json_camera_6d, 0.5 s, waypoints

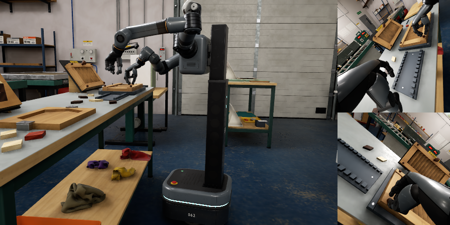R -251 -200 1879, -1 99 17, -100 -3 9, 7, tips 17 35 123, 25 59 125, 6 58 124, -13 40 67. L -295 -208 1549, -2 99 16, 69 13 -71, 26, tips 17 -17 108, 27 -75 109, 6 -43 74, -13 -41 66. Base. Camera 1051, 2 -99 -17
{"right": {"position": [-0.251, -0.200, 1.879], "rotation": [-0.094, 0.168, -0.981, -0.996, -0.029, 0.090], "gripper": 0.007, "thumb": [0.017, 0.035, 0.123], "index": [0.025, 0.059, 0.125], "middle": [0.006, 0.058, 0.124], "ring": [-0.013, 0.040, 0.067]}, "left": {"position": [-0.295, -0.208, 1.549], "rotation": [0.721, -0.101, 0.686, 0.693, 0.131, -0.709], "gripper": 0.026, "thumb": [0.017, -0.017, 0.108], "index": [0.027, -0.075, 0.109], "middle": [0.006, -0.043, 0.074], "ring": [-0.013, -0.041, 0.066]}, "base": [0.000, 0.000, 0.000]}

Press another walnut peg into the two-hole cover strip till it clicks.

{"right": {"position": [-0.252, -0.194, 1.881], "rotation": [-0.091, 0.167, -0.982, -0.996, -0.027, 0.088], "gripper": 0.000, "thumb": [0.017, 0.042, 0.123], "index": [0.023, 0.051, 0.125], "middle": [0.006, 0.051, 0.125], "ring": [-0.013, 0.040, 0.067]}, "left": {"position": [-0.295, -0.208, 1.549], "rotation": [0.721, -0.101, 0.686, 0.693, 0.131, -0.709], "gripper": 0.026, "thumb": [0.017, -0.017, 0.108], "index": [0.027, -0.075, 0.109], "middle": [0.006, -0.043, 0.074], "ring": [-0.013, -0.041, 0.066]}, "base": [0.000, 0.000, 0.001]}
